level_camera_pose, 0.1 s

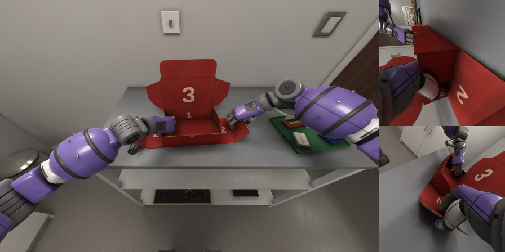R 211 411 372, 1 98 21, -100 1 1, 25, tips 15 27 124, 21 67 125, 4 66 125, -13 65 122. L -105 423 394, -12 60 79, -99 -9 -9, 0, tips 14 -40 124, 21 -53 125, 3 -51 124, -12 -50 120. Base. Head 0 48. Camera 443, 0 74 67, 100 0 0
R553603343501598521400501501025t500500500i500500500m500500500r500500500 L474606349488560579401491491000t500500500i500500500m500500500r500500500 B500500500 E500500

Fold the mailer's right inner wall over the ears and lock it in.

R550605343503598521400503501023t500499500i500497500m500498500r500499500 L473610348486560579401489491000t506467482i499520490m501507496
